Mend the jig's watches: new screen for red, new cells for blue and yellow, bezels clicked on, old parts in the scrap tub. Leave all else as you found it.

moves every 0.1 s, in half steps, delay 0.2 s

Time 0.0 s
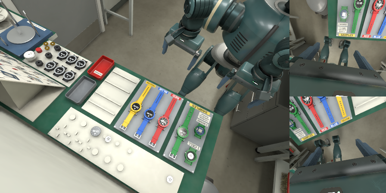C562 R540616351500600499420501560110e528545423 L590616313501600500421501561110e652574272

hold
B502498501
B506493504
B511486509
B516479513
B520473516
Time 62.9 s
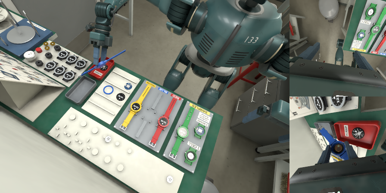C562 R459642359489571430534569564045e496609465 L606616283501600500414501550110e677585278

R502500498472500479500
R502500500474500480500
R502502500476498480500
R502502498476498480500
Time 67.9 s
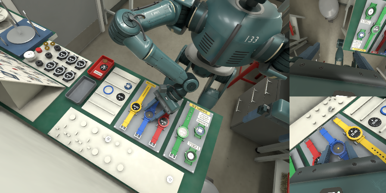C562 R516656307438568461448500585045e489583350 L606616283501600500414501550110e677585278

R502526498503498494500
R500516500500500498500
R500510500500500498500
R500504500
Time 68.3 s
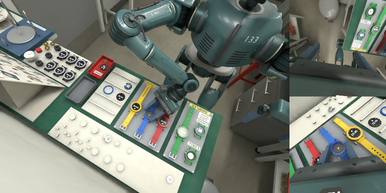C562 R516656307437567461447500585045e489583349 L606616283501600500414501550110e677585278

R500502500
R500502500500500496510
R500502500500500498509
hold
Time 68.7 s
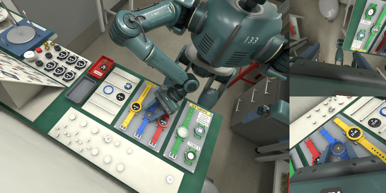C562 R516656307437567461447499585045e489583349 L606616283501600500414501550110e677585278

hold
R500500502
R500484502
R502464498500500498477
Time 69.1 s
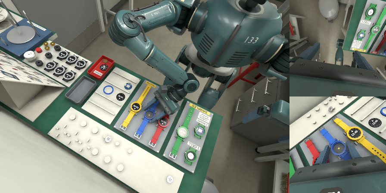C562 R516656306437567461447500585054e489583349 L606616283501600500414501550110e677584278

R508454479503496494500
R514458453507494493500
R521470422511490489500
R531488400513486485500
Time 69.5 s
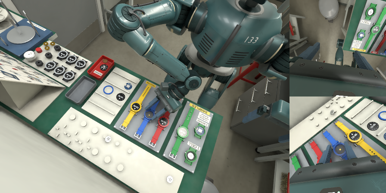C562 R517650305439569461446500584036e488579351 L606616283501600500414501550110e677584278

R534498389514484483500
R536502385516484483500
R537502383516484483500
R536504385514482483500
